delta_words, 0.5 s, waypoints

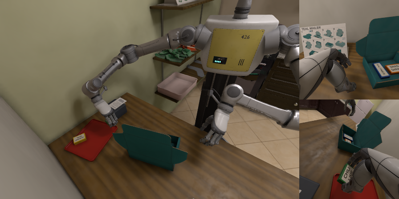R -286 646 605, -1 100 0, 70 1 -71, 61, tips 12 10 134, 25 88 135, 7 87 135, -12 87 131. L 215 579 421, -46 88 8, 18 0 98, 58, tips 13 -14 134, 25 -88 135, 7 -88 135, -11 -88 131. Base. Camera 1599, -4 63 77, 100 7 0

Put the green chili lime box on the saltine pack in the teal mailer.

R right 82 up 32 near 43 cw 36 close 15t499512499i500496500m500494499r500498500 L left 1 near 1 close 1t500500500i500500500r500500500 B500500500
